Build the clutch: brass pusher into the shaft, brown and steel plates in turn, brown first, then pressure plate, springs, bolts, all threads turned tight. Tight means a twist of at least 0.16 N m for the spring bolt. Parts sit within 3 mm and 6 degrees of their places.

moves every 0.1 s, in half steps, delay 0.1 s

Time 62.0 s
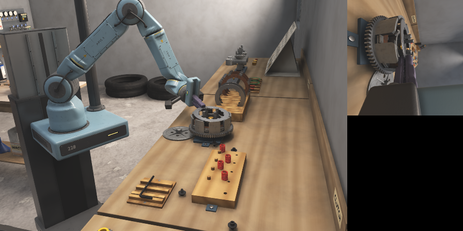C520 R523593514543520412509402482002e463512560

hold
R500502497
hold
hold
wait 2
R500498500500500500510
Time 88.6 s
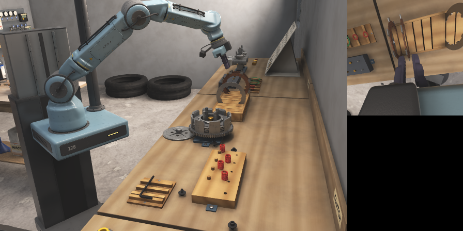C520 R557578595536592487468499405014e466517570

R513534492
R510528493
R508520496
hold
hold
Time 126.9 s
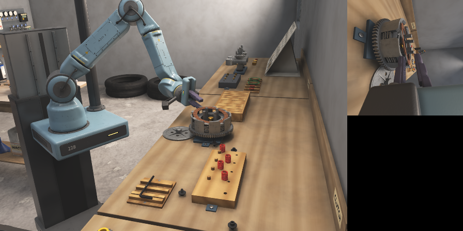C520 R521593518551522417511403480020e458510577

R499496502533504519500
R500496500533504519500
R499496502533502519500
R499494502533502519500
R499494502533504519500
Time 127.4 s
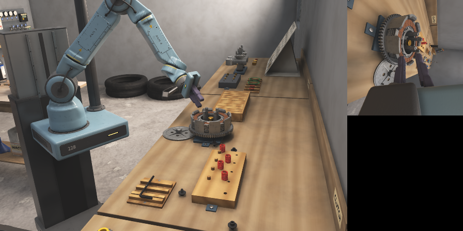C520 R520592519542555428526417452020e449500566

R500494503534504518500
R499494502534504518500
R497494500531504518500
R499494502529502519500
R498496503522500514500
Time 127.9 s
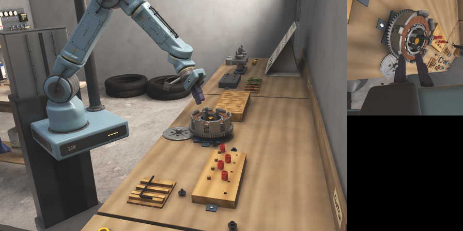C520 R520590519527580447536441428020e445497552

R499498502514500508500
R499498502508500503500
R500500500
hold
hold
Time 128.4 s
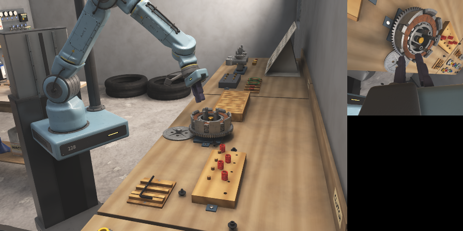C520 R520590519523587456539450423020e444497549

R497500500500506500500
R494500498504512498500
R491502496508520496500
R486500492510528493500
R483500493510532493500
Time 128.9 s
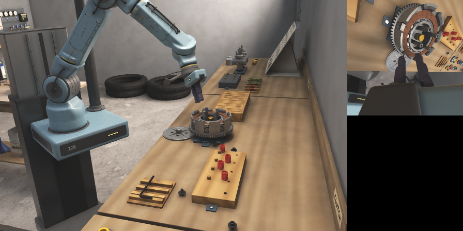C520 R518590519520588457529453417020e444497548

R482500491510532493509
R482502491513534492500
R483502493513534492500
R483500493513534492500
R483500493513534492500
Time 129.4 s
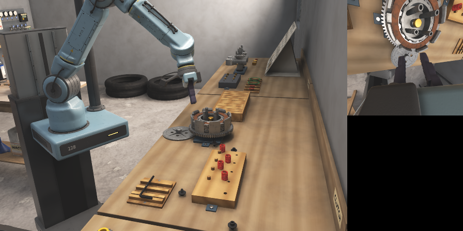C520 R514590517514591462497462408029e442496547

R483502493512534491500
R483506493512534491500
R483506493513534492500
R483508493513534492500
R486512495513534492500
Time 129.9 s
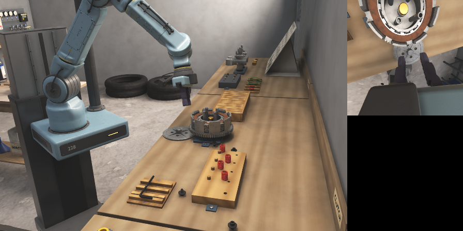C520 R509591515510595469464474410029e440495545

R488516496513534492500
R488522493512534494500
R486526495512534494500
R490528497512534491500
R491528496512534491500
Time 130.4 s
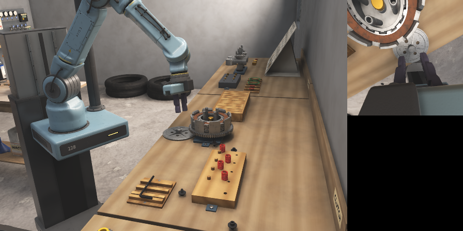C520 R505597514508597477435488425029e442496542

R491526496513532492500
R491524496512530494500
R492518497508522496500
R496512499505514496500
hold
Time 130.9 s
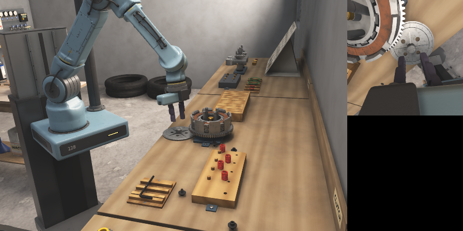C520 R503603513509598485417499444029e443498539

hold
R500500500500500500500
hold
R500502500
R500510497
R502520494500502500500
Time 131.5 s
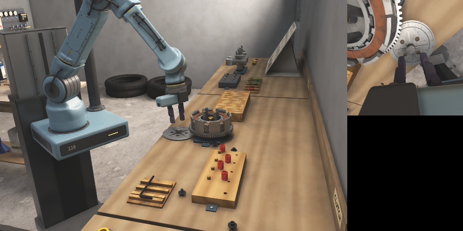C520 R503605512509598485416500445029e444498539

R503530492
R502534494500502500500
R499528494
R497518498
R498508499
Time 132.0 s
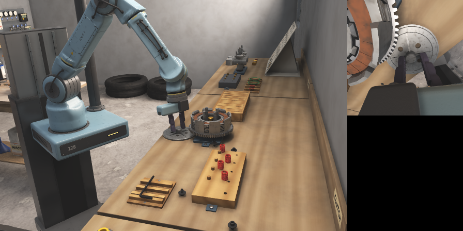C520 R503612511509598485415500447029e448502537

hold
R500500500500500500485
hold
hold
hold
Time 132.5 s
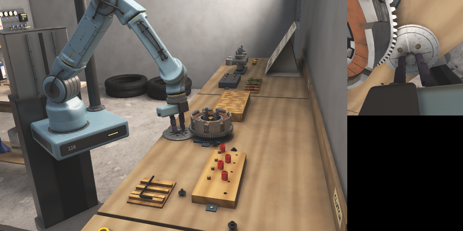C520 R503612511509598485415500447022e448502537

hold
hold
R490494503500500500490
R479490505
R465488507
R458486509
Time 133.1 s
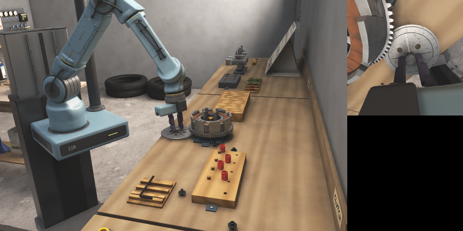C520 R500611512509598485415500447021e445499538

R467464508
R479442505500498500500
R493434500500486500500
R504434495502474501500
R510440490502468501500
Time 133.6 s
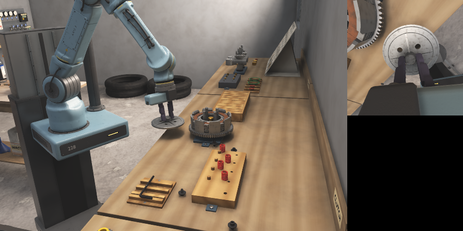C520 R494598513511598486419500441021e433491540

R512448487500466500500
R517456480500464500500
R523466472500464500500
R531480465500464500500
R534488461500464500500
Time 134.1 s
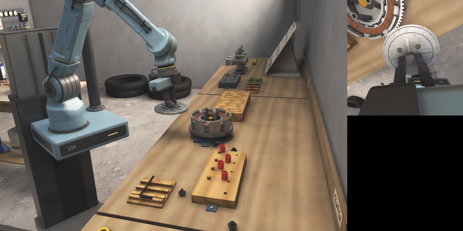C520 R499586507514599490443500418021e429491534

R535494459498466499500
R534498461500470497500
R525500469500480497500
R518500479498488499500
R510500490500494500500
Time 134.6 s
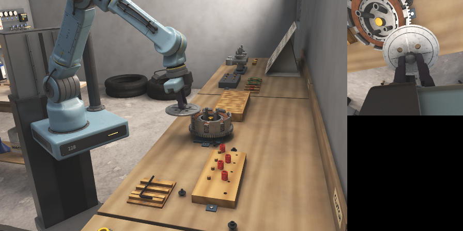C520 R507585497517598494467500406021e433496525

R504498495500498500500
R498498499
hold
hold
R500500500
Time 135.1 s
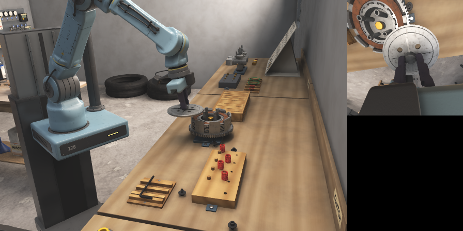C520 R508585497517598494469500405021e433496525

R506500502
R517500507
R534500515
R555500526
R567502530
R572504533
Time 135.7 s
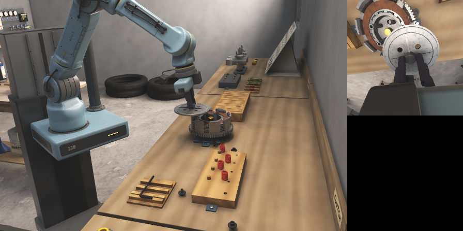C520 R517585501517598494469500405021e441501526

R560506527
R541508518
R521506508
hold
hold
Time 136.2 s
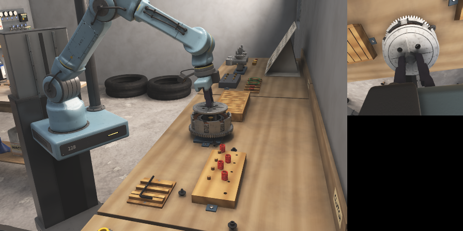C520 R529587506517598494469500405021e448506527

R499498502
hold
R500500500
R500504500500498500500
R500508500
R500510500
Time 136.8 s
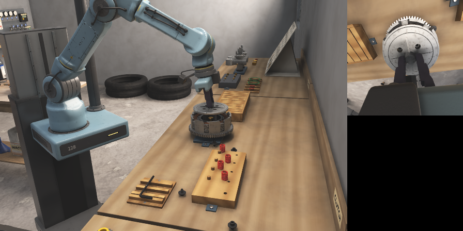C520 R529588506517598495470500405021e448506527

R500510500
R500510500
R499510502
R499510502
R500510500
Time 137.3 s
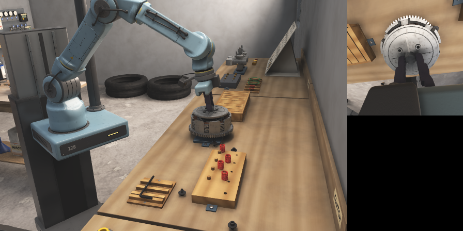C520 R529591506517598494470500405021e449507527

R500510500
R500510500
R500510500
R500510500
R500508500
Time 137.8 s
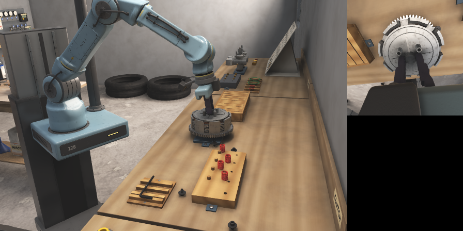C520 R529594506517598495469500405021e450508526

R500504500
R500504500
hold
hold
hold
R500500500500500500510
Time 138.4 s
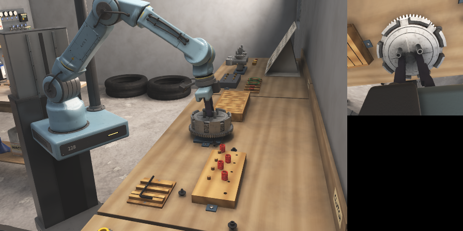C520 R529595506517598495469500405021e451508526

R500500500500500500507
hold
hold
R500492500
R499478502
